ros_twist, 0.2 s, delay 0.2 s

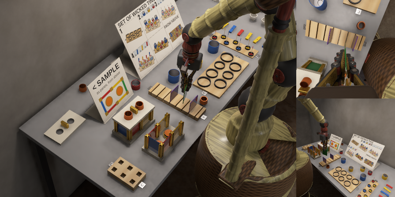R 356 -39 166, -1 1 -100, -92 -39 1, 2. Base. Camera -300 985 1398, 44 -52 -74, -75 -66 2

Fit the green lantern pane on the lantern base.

twist: {linear: {x: -0.019, y: 0.068, z: 0.022}, angular: {x: 0.05, y: 0.02, z: 0.73}}
gripper: {position: 0.000}
cmd_vel: {linear: {x: 0.000, y: 0.000}, angular: {z: 0.00}}
